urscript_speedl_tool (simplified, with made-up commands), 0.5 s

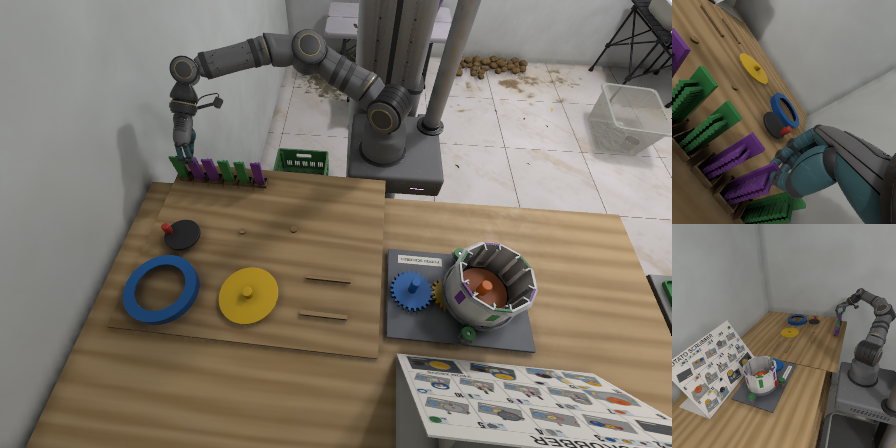R -394 678 627, -15 98 -12, -7 -14 -99, 0, tips 12 33 103, 21 45 105, 6 46 105. Base. Camera 1621, 0 85 53, 100 0 0

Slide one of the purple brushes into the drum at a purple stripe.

speedl(in_tool([-0.012, 0.032, -0.216, -0.16, -0.16, 0.01]), a=5)
rq_move(254)
set_thumb([0.000, -0.010, 0.005])
set_index([0.000, 0.005, 0.002])
set_middle([0.000, 0.005, 0.003])
set_base([0.000, 0.000, 0.000])
